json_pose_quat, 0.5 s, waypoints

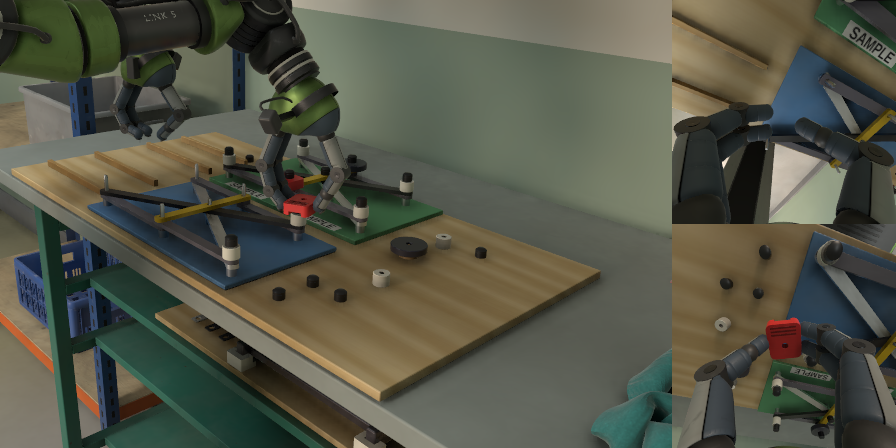R 439 -298 108, 0 -1 -100, -37 93 -1, 31, tips 0 -24 145, 12 24 146, -12 24 147. L 434 57 108, 0 -1 -100, 36 -93 1, 21, tips 0 20 129, 12 -19 131, -12 -19 131. Base. Camera -155 -964 429, 65 66 -37, 72 -69 4
{"right": {"position": [0.439, -0.298, 0.108], "rotation": [0.002, 0.187, -0.982, 0.005], "gripper": 0.031, "thumb": [0.000, -0.024, 0.145], "index": [0.012, 0.024, 0.146], "middle": [-0.012, 0.024, 0.147]}, "left": {"position": [0.434, 0.057, 0.108], "rotation": [0.006, 0.983, 0.181, -0.002], "gripper": 0.021, "thumb": [0.000, 0.020, 0.129], "index": [0.012, -0.019, 0.131], "middle": [-0.012, -0.019, 0.131]}, "base": [0.000, 0.000, 0.000]}

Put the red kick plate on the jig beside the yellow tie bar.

{"right": {"position": [0.348, -0.193, 0.107], "rotation": [0.002, 0.312, -0.950, 0.001], "gripper": 0.016, "thumb": [0.000, -0.009, 0.140], "index": [0.012, 0.013, 0.143], "middle": [-0.012, 0.012, 0.143]}, "left": {"position": [0.438, 0.088, 0.107], "rotation": [0.002, 0.977, 0.211, 0.003]}}
